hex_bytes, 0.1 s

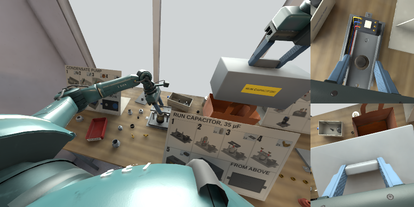R 330 125 307, 7 95 29, 97 0 -24, 59. L 31 439 421, 40 91 -9, -24 1 -97, 49. Base. Head 21 44. Camera 1418, 0 69 72, 100 0 0

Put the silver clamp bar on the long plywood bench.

8008008008008008008CA7F48307FA800800800A45800800800800800
